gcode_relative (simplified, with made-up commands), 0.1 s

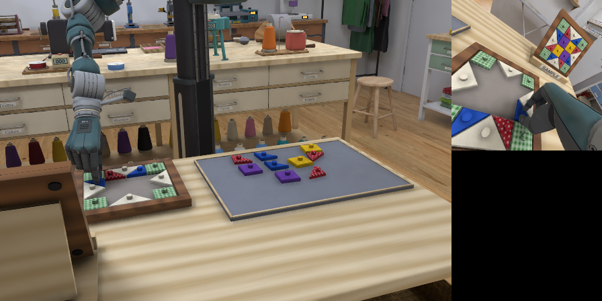R 187 -620 38, 3 0 -100, 70 -71 2, 1, tips 15 35 124, 16 57 126, 7 45 63, -10 43 56, -22 42 51. Base. Camera 1031 -1111 458, -62 70 -36, 76 66 -2

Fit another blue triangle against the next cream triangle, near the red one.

G91 G1 X0.0 Y0.0 Z0.0 A0.0 B0.0 C0.0 S0.0
M100 (thumb) -0.2 -3.3 1.1
M100 (index) -0.5 3.0 1.9
